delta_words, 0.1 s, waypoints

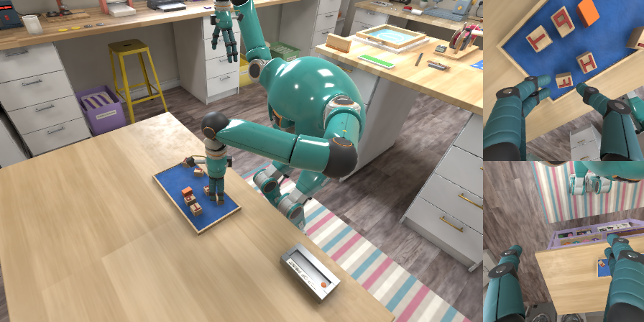R -60 384 1072, 0 100 0, 53 0 -85, 126, tips 0 -75 146, 12 74 147, -12 74 147. L -54 622 573, 0 100 1, 0 -1 100, 39, tips 0 28 146, 12 -27 147, -12 -27 147. Base. Camera 686, 2 66 75, 100 -3 0

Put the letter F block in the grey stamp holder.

R right 0 L left 1 down 5 away 3 cw 2 open 1t500500500i500500500m500500500 B500500500
